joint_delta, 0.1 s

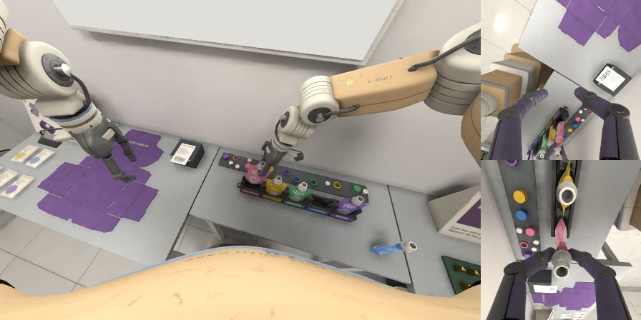R joints 101 13 -120 97 -45 5 8, 398 -74 190, 6 27 -96, -97 24 1, 15, tips 0 -15 146, 0 17 146. L joints 121 45 -103 129 -84 23 12, 308 277 340, 0 0 -100, 95 32 0, 40, tips 0 29 146, 0 -28 146. Torso joints 625. Base. Head 0 55. Camera 89 0 683, 57 0 -82, 0 -100 0

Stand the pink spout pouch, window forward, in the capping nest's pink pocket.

R480427486421468529505485t500505498i500492497 L500500500500500500500501t500501500i500499500 B500500500 E500500
